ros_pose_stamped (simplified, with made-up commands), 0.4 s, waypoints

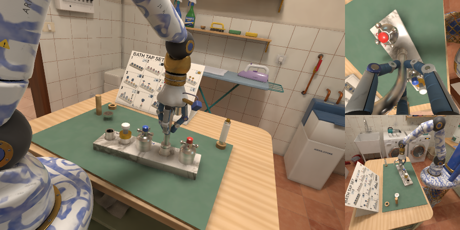R 430 -138 137, 0 0 -100, -62 78 0, 12, tips 0 -13 145, 10 6 145, -14 8 145. Base. Camera -48 -334 440, 84 33 -44, 42 -90 13
pose: {position: {x: 0.4304, y: -0.1376, z: 0.1374}, orientation: {x: 0.330, y: -0.944, z: 0.001, w: 0.001}}
gripper: {position: 0.0118}
thumb: {thumb_x: 0.0000, thumb_y: -0.0134, thumb_z: 0.1453}
index: {index_x: 0.0104, index_y: 0.0057, index_z: 0.1453}
middle: {middle_x: -0.0144, middle_y: 0.0078, middle_z: 0.1450}
base: {forward: 0.0000, left: 0.0000, turn_left: 0.000}

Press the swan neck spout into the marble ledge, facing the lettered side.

pose: {position: {x: 0.4303, y: -0.1375, z: 0.1268}, orientation: {x: 0.330, y: -0.944, z: 0.001, w: 0.001}}
gripper: {position: 0.0215}
thumb: {thumb_x: 0.0000, thumb_y: 0.0123, thumb_z: 0.1286}
index: {index_x: -0.0213, index_y: -0.0131, index_z: 0.1186}
middle: {middle_x: 0.0176, middle_y: -0.0102, middle_z: 0.1199}
